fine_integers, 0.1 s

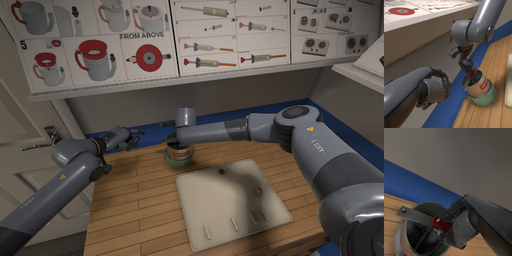R 733 -198 159, 1 2 -100, 91 -42 0, 29, tips 17 24 123, 26 70 125, 6 69 124, -13 40 66. L 656 30 249, 31 -31 -90, -63 65 -43, 0, tips 35 -77 94, 29 -110 121, 6 -40 65, -13 -37 60. Base. Camera 149 -28 742, 71 -25 -66, -33 -94 0
73283,-19807,15913,-26403,-16897,-292,2864,1670,2430,12340,2557,6963,12504,560,6926,12438,-1314,4045,6594,65575,2974,24934,-10906,26929,-6073,0,3500,-7708,9412,2948,-10960,12083,560,-4044,6455,-1299,-3726,5954,0,0,0

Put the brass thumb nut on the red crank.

73176,-19876,17830,-26404,-16894,-291,3226,1670,2130,12340,2557,7163,12404,560,7226,12438,-1325,4057,6610,65565,2976,24942,-10905,26928,-6074,0,3534,-7735,9450,2978,-10955,12085,560,-4020,6459,-1278,-3749,5976,-1,-3,-4
